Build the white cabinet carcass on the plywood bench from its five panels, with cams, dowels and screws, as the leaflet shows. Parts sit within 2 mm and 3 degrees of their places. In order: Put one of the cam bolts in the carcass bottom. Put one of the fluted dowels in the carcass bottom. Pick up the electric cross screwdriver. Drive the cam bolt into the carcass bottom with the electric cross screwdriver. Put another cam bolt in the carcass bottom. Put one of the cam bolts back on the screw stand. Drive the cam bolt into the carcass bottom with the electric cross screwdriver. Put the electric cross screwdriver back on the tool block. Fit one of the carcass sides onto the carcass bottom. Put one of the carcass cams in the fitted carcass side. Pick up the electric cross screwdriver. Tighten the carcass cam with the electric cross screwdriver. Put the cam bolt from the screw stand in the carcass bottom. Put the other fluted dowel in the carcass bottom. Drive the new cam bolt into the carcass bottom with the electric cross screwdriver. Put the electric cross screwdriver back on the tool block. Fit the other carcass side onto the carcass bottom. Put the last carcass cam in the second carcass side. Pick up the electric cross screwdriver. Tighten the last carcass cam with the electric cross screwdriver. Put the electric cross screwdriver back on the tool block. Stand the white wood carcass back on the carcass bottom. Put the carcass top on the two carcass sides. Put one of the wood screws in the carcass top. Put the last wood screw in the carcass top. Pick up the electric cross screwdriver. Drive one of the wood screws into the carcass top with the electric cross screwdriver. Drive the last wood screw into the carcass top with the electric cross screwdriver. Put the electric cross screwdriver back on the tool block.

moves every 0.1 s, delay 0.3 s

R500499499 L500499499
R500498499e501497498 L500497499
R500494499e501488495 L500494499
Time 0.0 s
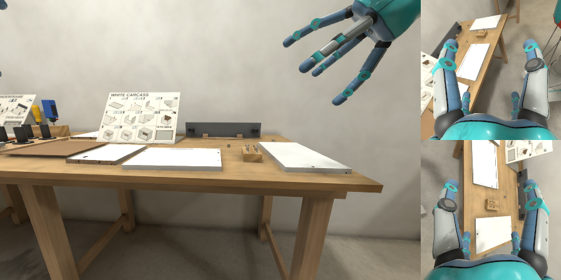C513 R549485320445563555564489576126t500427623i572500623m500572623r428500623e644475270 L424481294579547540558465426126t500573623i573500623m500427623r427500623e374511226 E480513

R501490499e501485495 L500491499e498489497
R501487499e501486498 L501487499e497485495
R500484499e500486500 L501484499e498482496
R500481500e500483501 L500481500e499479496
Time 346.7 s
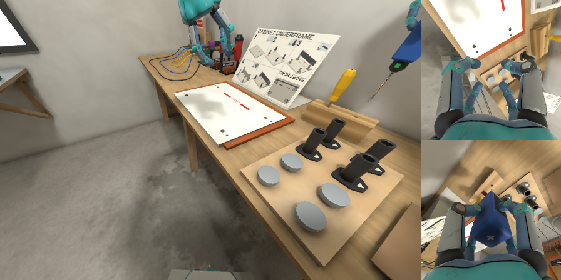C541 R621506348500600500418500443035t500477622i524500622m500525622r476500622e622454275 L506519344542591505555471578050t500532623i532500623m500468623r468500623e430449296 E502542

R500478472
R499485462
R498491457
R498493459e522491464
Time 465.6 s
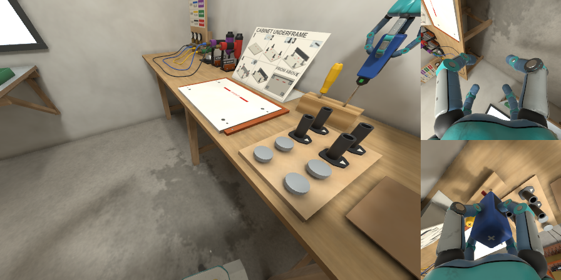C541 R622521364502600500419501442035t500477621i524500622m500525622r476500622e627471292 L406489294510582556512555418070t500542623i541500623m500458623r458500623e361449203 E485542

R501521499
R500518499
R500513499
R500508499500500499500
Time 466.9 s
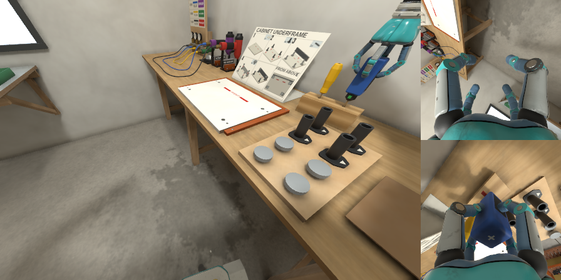C541 R622535364502600500419501442035t500477621i524500622m500525622r476500622e627476292 L406489294510582556513555418070t500542623i541500623m500458623r458500623e361449203 E485542

Rt500498500i502500500m500502500r498500500
Rt500492500i508500500m500508500r493500500
Rt500484501i515500500m500514500r486500500
Rt500487501i513500500
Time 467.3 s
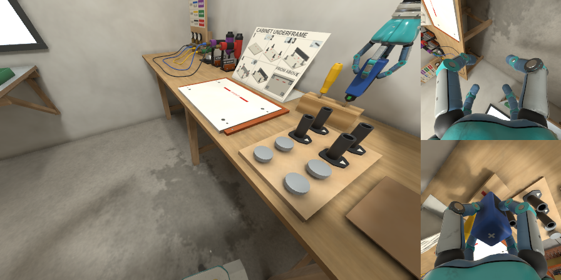C541 R622535364502600500419502442041t500474622i527500623m500528623r473500623e627476292 L406489294510582557512555418070t500542623i541500623m500458623r458500623e361449203 E485542

hold
Rm500503500r496500500
hold
hold
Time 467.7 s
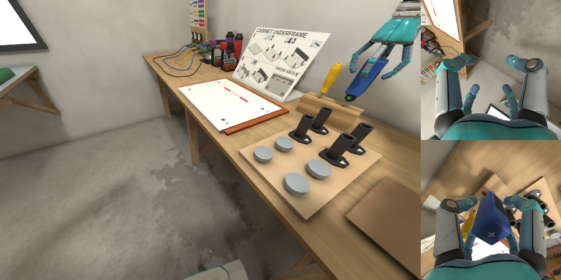C541 R622534364503600500419502442067t500460623i539500623m500540623r461500623e626476292 L406489294510582557512555418070t500542623i541500623m500458623r458500623e361449203 E485542

hold
hold
R500492499
R500484499
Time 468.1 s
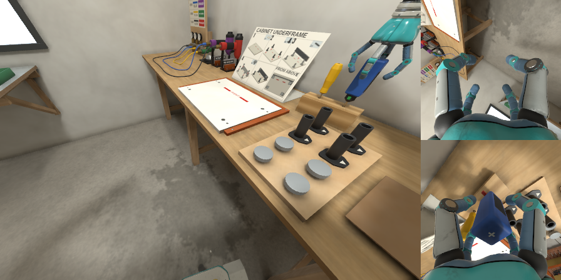C541 R622534364503600500419502442069t500459623i541500623m500541623r459500623e626476292 L406489294510582557513555418070t500542623i541500623m500458623r458500623e361449203 E485542

R501473500
R500464500
R500460499
R500461499
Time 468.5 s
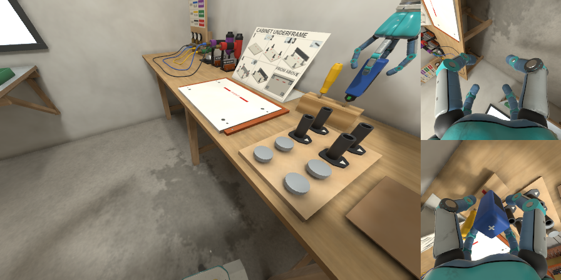C541 R622530364503600499419502442069t500459623i541500623m500541623r459500623e627475292 L406489294510582557512555418070t500542623i541500623m500458623r458500623e361449203 E485542

R500470499
R500480499
R500490499
hold
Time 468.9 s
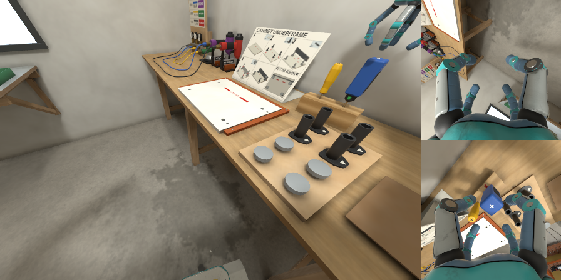C541 R622514365503600500419502442069t500459623i541500623m500541623r459500623e627468293 L406489294510582557513555418070t500542623i541500623m500458623r458500623e362449203 E485542

hold
hold
hold
hold
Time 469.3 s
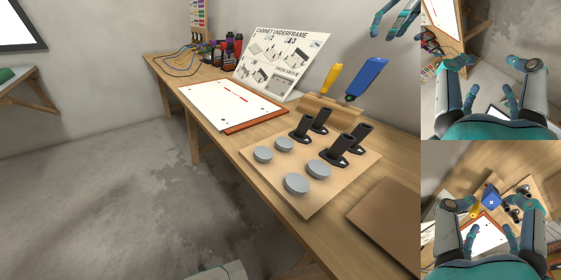C541 R622511364503600500419502442069t500459623i541500623m500541623r459500623e626466293 L406489294510582557513555418070t500542623i541500623m500458623r458500623e362449203 E485542

R500499500
hold
hold
hold
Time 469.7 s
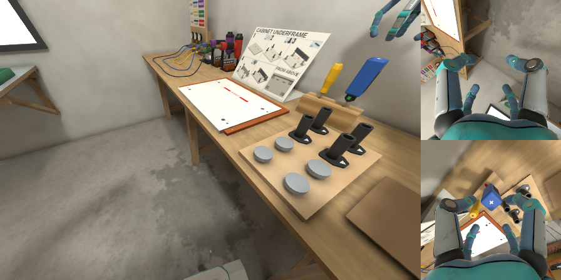C541 R622511364503600500419502442069t500459623i541500623m500541623r459500623e626466293 L406489294510582557513555418070t500542623i541500623m500458623r458500623e362449203 E485542

R500493499
R500486499
R501478499
R500473499
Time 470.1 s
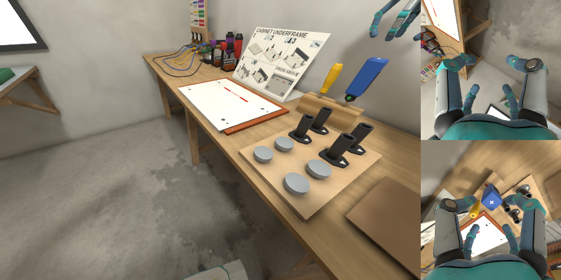C541 R622511365503600499419502442069t500459623i541500623m500541623r459500623e626466293 L406489294510582557513555418070t500542623i541500623m500458623r458500623e361449203 E485542

R500476499
R500483499
R500491500
hold
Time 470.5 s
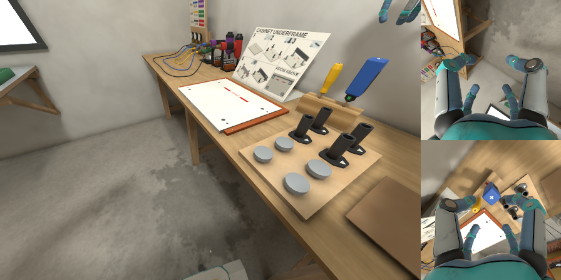C541 R622501365503600500419502442069t500459623i541500623m500541623r459500623e625463294 L406489294510582557513555418070t500542623i541500623m500458623r458500623e362449203 E485542

hold
hold
B500500505
B499500519
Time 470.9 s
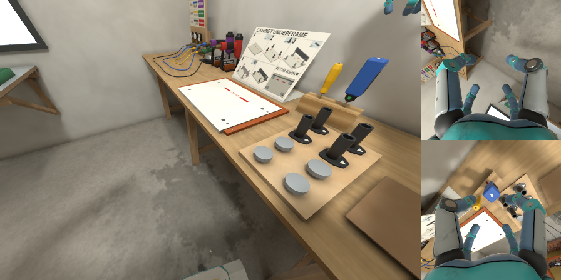C541 R622498365503600500419502442069t500459623i541500623m500541623r459500623e624462294 L406489294510582557513555418070t500542623i541500623m500458623r458500623e362449203 E485542

B498500537
R499498499 L499498497 B498501548
R499498500 L499499498 B498503547
B499504539
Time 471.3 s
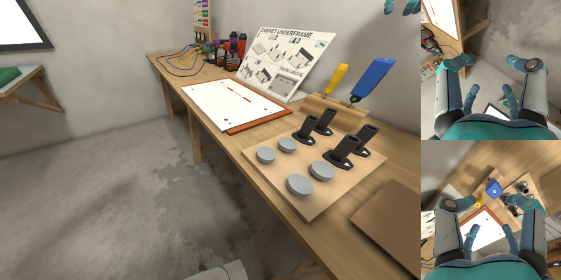C541 R622499365503600500419502442069t500459623i541500623m500541623r459500623e626462292 L406489294510582556512555418070t500542623i541500623m500458623r458500623e361449205 E485542

B499505521
R501499498 B496506506
R503498497 L502498499 B488507501
B479506502
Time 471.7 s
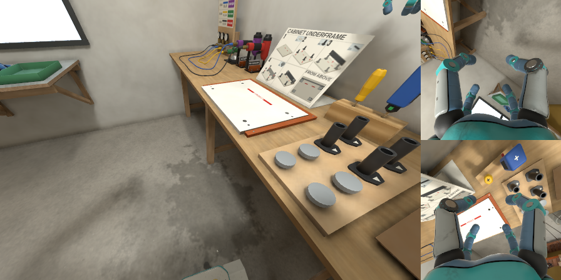C541 R621498365503600500419502442069t500459623i541500623m500541623r459500623e625462294 L405489294510582557513555418070t500542623i541500623m500458623r458500623e362449203 E485542

B471505510
B463504515
B455503516
B448502517
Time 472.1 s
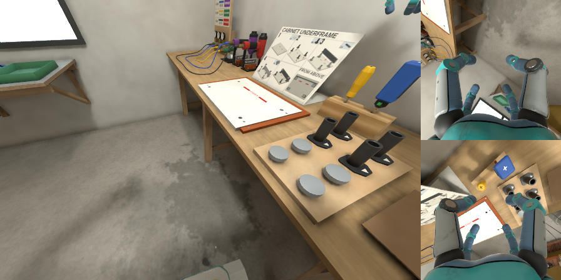C541 R622498364503600499419502442069t500459623i541500623m500541623r459500623e624461295 L406489294510582556512555418070t500542623i541500623m500458623r458500623e361449204 E485542

B442501516
R500498497 B437501516
B434500515
B431499514
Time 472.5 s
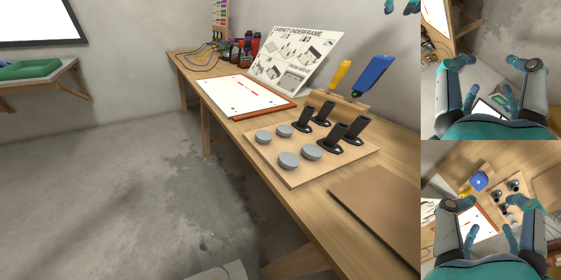C541 R622498365503600499419502442069t500459623i541500623m500541623r459500623e624462297 L406489294510582556512555418070t500542623i541500623m500458623r458500623e361449205 E485542

B430499513
B430499511
B431498510
B435498510
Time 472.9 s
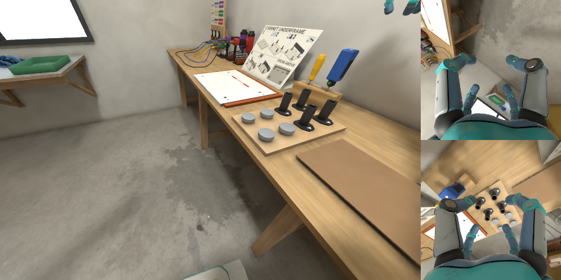C541 R622498364503600499419502442069t500459623i541500623m500541623r459500623e624462297 L406489294510582556513555418070t500542623i541500623m500458623r458500623e361449206 E485542

B437498508
B442498507
B449498505
B454498504
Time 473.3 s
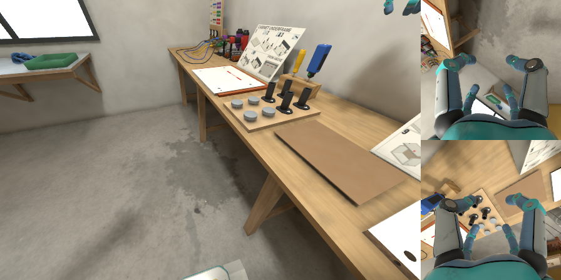C541 R622498365503600499419502442069t500459623i541500623m500541623r459500623e624462297 L406489294510582556513555418070t500542623i541500623m500458623r458500623e361449206 E485542

B462498503
B470498502
B480498501
B488498500
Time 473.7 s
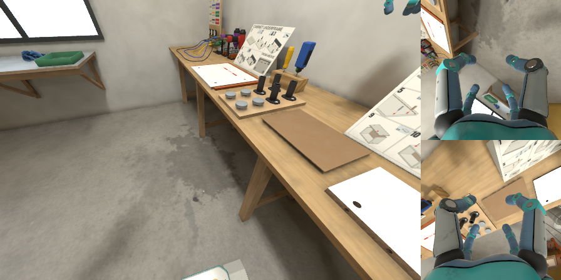C541 R622498365503600500419502442069t500459623i541500623m500541623r459500623e624462296 L406489294510582557513555418070t500542623i541500623m500458623r458500623e361449205 E485542

B496498498
B500498493
B500498484
B499498474
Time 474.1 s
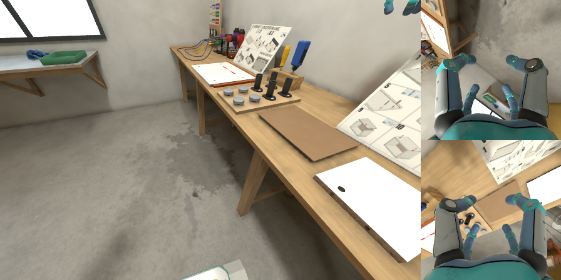C541 R622498365503600500419502442069t500459623i541500623m500541623r459500623e624462295 L406489294510582557512556418070t500542623i541500623m500458623r458500623e361449203 E485542

R503498496 L502497498 B499498466
L501498499 B499496458
B499495452
R500500501 L500500501 B498495445
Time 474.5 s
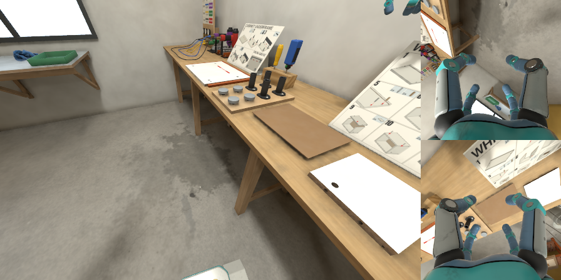C541 R622498364503600500419502442069t500459623i541500623m500541623r459500623e624462296 L406489294510582556513555418070t500542623i541500623m500458623r458500623e362449201 E485542

R501498499 L501499500 B497494440
B497491436
B498490428
R501500500 L501499501 B498488423
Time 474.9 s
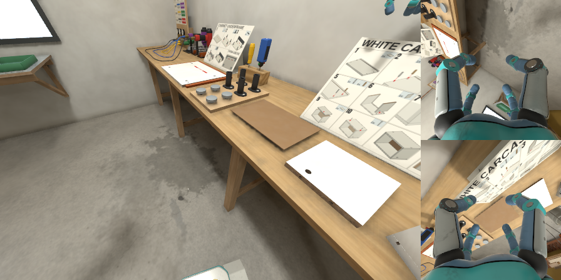C541 R622499364503600500419502442069t500459623i541500623m500541623r459500623e623462296 L406489295510582556512555418070t500542623i541500623m500458623r458500623e362449200 E485542

B498486420
B499484416
R501498499 B499482413
B499480413
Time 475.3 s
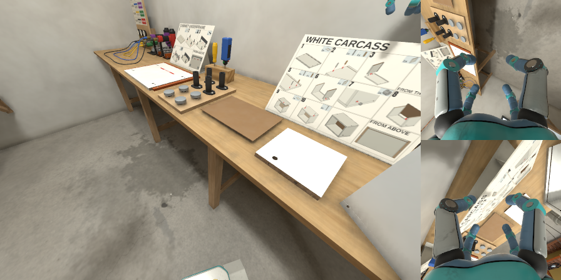C541 R622499364503600500419502442069t500459623i541500623m500541623r459500623e623462297 L406489295510582556512555418070t500542623i541500623m500458623r458500623e362449200 E485542

B500478412
B500475415
L501499500 B500472426
R498500501 B499470429
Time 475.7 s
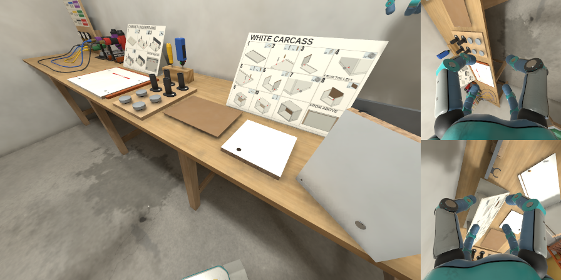C541 R623498364503600500419502442069t500459623i541500623m500541623r459500623e622462298 L406489295510582557513555418070t500542623i541500623m500458623r458500623e362449198 E485542

B499467430
R500499500 B499465436
B499463439
B498461445
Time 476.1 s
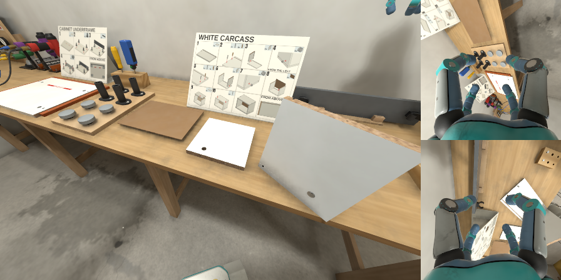C541 R623498364503600500419502442069t500459623i541500623m500541623r459500623e623462297 L406489295510582557513555418070t500542623i541500623m500458623r458500623e362449200 E485542

B498459452
R498498500 B498457455
B498456462
R500501502 L501499500 B498454478
